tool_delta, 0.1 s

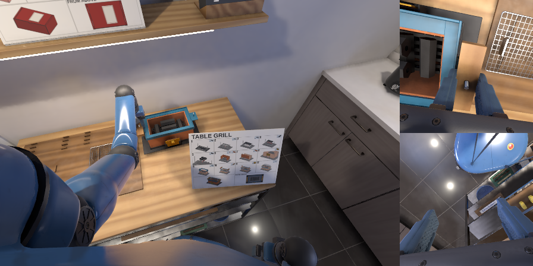R 242 750 17, 0 100 0, -97 0 23, 94. L -319 736 580, 0 100 0, -96 0 -29, 31. Base. Camera 1739, 0 81 59, 100 0 0

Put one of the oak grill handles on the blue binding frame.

R500500500 L500500500500500500510 B500500500
